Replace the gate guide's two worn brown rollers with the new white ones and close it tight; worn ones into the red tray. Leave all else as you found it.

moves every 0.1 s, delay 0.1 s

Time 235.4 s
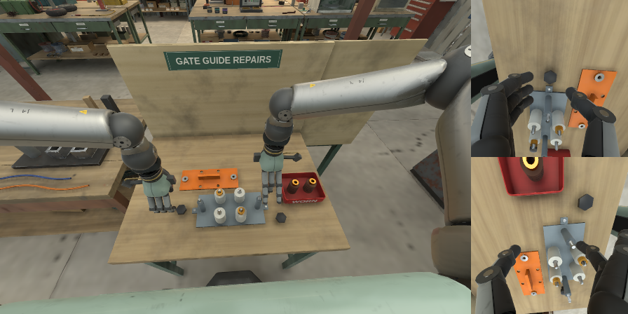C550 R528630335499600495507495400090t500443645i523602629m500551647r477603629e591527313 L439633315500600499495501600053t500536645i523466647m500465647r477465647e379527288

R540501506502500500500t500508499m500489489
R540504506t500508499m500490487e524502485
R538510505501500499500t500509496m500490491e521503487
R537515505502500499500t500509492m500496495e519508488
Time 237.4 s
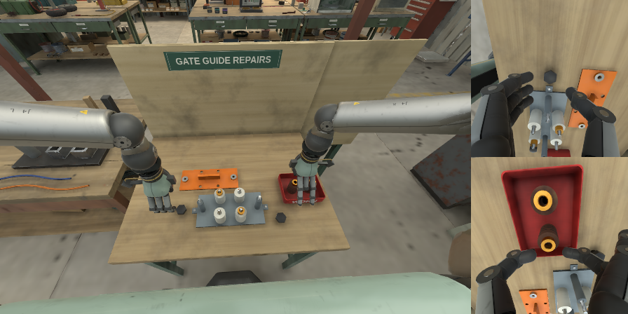C550 R560644340500600500507500400038t500471629i523603629m500527631r477602629e611535302 L439633315500600499495501600053t500536645i523466647m500465647r477465647e379527288

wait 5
R499499499
hold
hold
hold
R500506499
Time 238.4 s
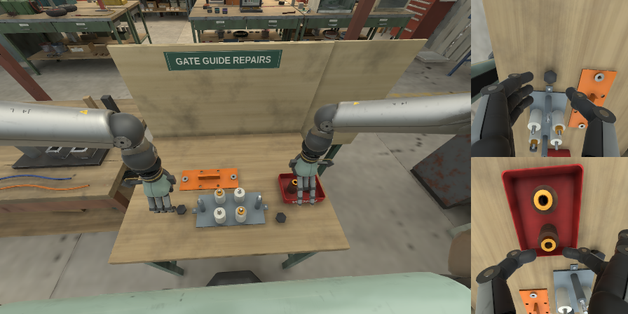C550 R560644340500600500507500400038t500471629i523603629m500527631r477602629e611535302 L439633315500600500495501600053t500536645i523466647m500465647r477465647e379527289

R500512499
R499514499
R499511499
R500506499
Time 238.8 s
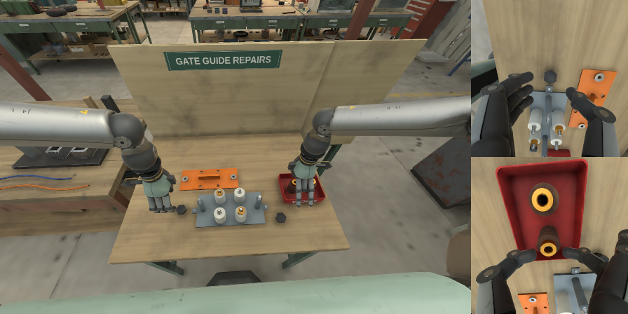C550 R560649341500600499507499400038t500471629i523603629m500527631r477602629e610537303 L439633315500600500495501600053t500536645i523466647m500465647r477465647e379527289

R501501499501500500500
hold
hold
hold
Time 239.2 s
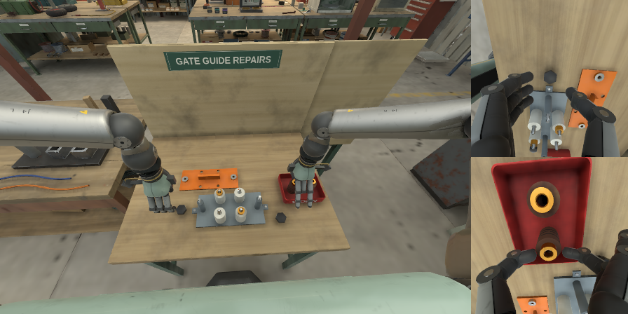C550 R560650340500600500507500400038t500471629i523603629m500527631r477602629e610538304 L439633315500600500495500600053t500536645i523466647m500465647r477465647e379527289

Rt500502500m500498500
R501498499t500505500m500495500
Rt500508500m500492500
Rt500511500m500490500
Rt500499499m500498499
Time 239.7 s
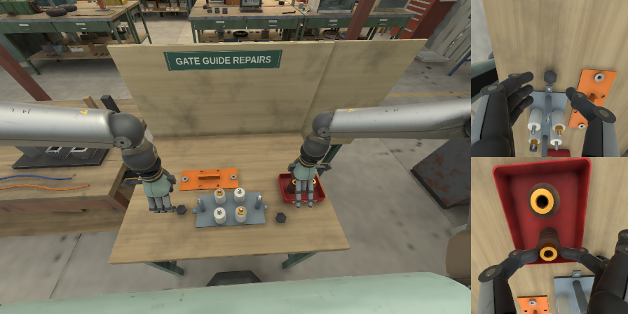C550 R560650340500600500507500400030t500475629i523603629m500523631r477602629e610538303 L439633315500600499495501600053t500536645i523466647m500465647r477465647e379527288

Rt500501498i500497503m500496498r500497503
Rt500502497i500494505m500494496r500494505
Rt500503498i500494505r500494505
Rt500503499i500494505m500497499r500494505
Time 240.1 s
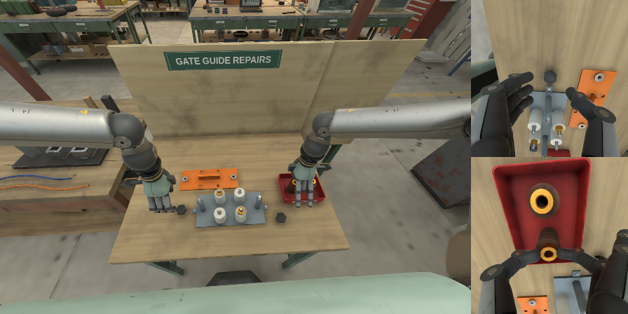C550 R560650340500600500507500400022t500478628i523600631m500517629r477600631e610538303 L439633315500600499495501600053t500536645i523466647m500465647r477465647e379527289

Ri500494505m500497500r500494505
Ri500493505m500496500r500493505
Rr500493505
R500497499t500503500m500495499
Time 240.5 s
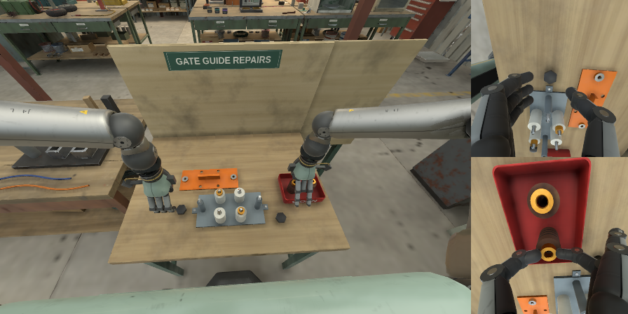C550 R560650341500600500507500400020t500479628i523593637m500517629r477593637e610538303 L439633315500600500495500600053t500536645i523466647m500465647r477465647e379527289

R499486499500502500500t500504499i500496502r500495503
R496474499500505500500i500496502m500496499r500498501
R483470496500510500500t500503499
R469472493500513500500i500498501m500496498
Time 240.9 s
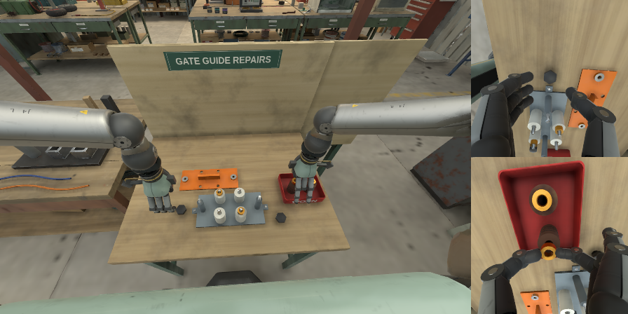C550 R560644340500600500503500400020t500479629i523587641m500516631r477586641e611536302 L439633315500600499495501600053t500536645i523466647m500465647r477465647e379527288

R460478491500515500500m500495498r500499500
R457483491500516500500t500504499i500498501m500494497
R456489491499516500500t500504498i500496502m500493496r500497502
R455492491499516500500t500505498i500495502m500492496r500494503
